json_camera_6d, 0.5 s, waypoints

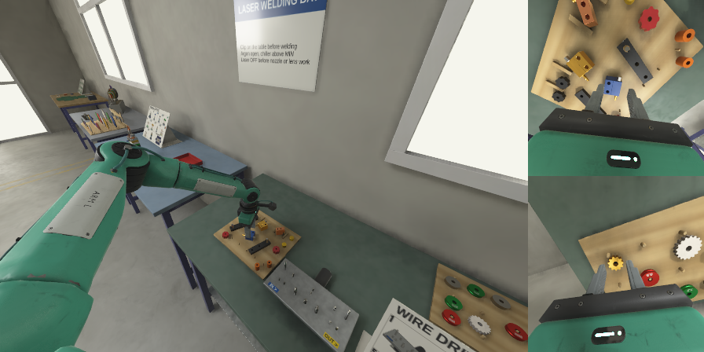R 726 469 457, 0 83 55, -64 -42 64, 38. L -56 227 797, 1 84 55, -29 52 -80, 44. Base. Camera 690, 0 -84 -55
{"right": {"position": [0.726, 0.469, 0.457], "rotation": [-0.769, 0.353, -0.533, -0.639, -0.424, 0.642], "gripper": 0.038}, "left": {"position": [-0.056, 0.227, 0.797], "rotation": [0.956, 0.155, -0.248, -0.292, 0.525, -0.800], "gripper": 0.044}, "base": [0.000, 0.000, 0.000]}

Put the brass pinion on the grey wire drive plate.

{"right": {"position": [0.726, 0.487, 0.469], "rotation": [-0.770, 0.353, -0.532, -0.638, -0.424, 0.642], "gripper": 0.038}, "left": {"position": [-0.056, 0.227, 0.797], "rotation": [0.956, 0.155, -0.248, -0.292, 0.525, -0.800], "gripper": 0.044}, "base": [0.000, 0.000, 0.000]}
